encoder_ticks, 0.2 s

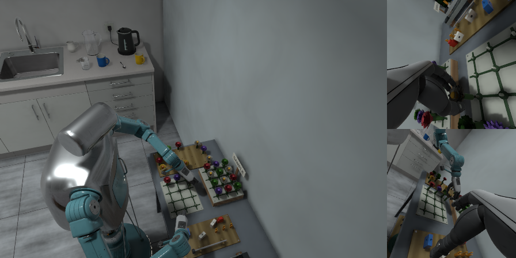R joints 28 49 -29 105 94 -66 -53, 412 -186 193, 5 25 -97, 19 95 26, 96, tips 15 -12 123, 21 106 124, 4 106 125. L joints 38 35 -61 102 18 -60 15, 491 145 89, 23 26 -94, -75 66 0, 39, tips 15 -18 124, 21 -72 125, 4 -72 125. Torso joints 427. Base. Camera 343 -749 1424, 11 70 -70, 99 -9 6
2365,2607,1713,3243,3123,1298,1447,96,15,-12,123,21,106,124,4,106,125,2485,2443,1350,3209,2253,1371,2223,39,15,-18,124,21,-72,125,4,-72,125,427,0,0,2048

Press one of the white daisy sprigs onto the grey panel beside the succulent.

2364,2607,1712,3243,3123,1299,1447,96,15,-12,123,21,106,124,4,106,125,2479,2447,1354,3208,2256,1385,2225,24,16,-21,124,21,-71,124,4,-70,124,427,0,0,2048
